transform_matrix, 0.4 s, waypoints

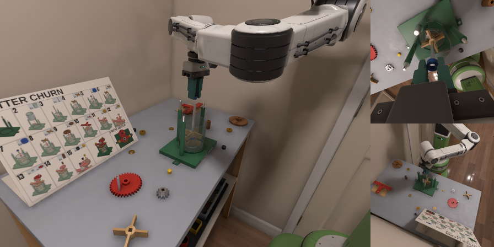R 679 127 245, -1 0 -100, -25 -97 0, 21. Base. Camera 359 724 472, 45 -76 -46, -84 -53 6
matrix: 0.969 -0.246 -0.008 0.679 -0.246 -0.969 0.004 0.127 -0.009 -0.002 -1.000 0.245; gripper: 0.021
base: 0.000 0.000 0.000

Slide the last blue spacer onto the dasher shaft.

matrix: 0.969 -0.246 -0.005 0.680 -0.246 -0.969 0.004 0.127 -0.006 -0.002 -1.000 0.244; gripper: 0.000
